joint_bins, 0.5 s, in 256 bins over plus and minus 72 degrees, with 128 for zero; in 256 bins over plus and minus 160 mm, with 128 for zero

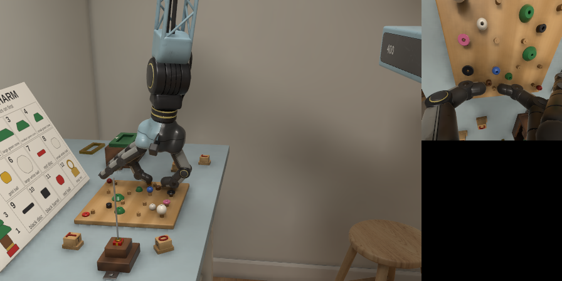R joints 11 58 -6 111 52 2 -60, 659 -188 830, 15 -11 -98, 98 -8 16, 21, tips 0 -23 158, 30 125 156, 0 21 160, -30 125 156. Torso joints 679. Base. Camera 482 778 1261, 4 -95 -31, -100 -4 0

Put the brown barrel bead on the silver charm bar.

127 129 127 127 129 129 129 34 128 128 128 128 128 128 128 128 128 128 128 128 128 128 128 128
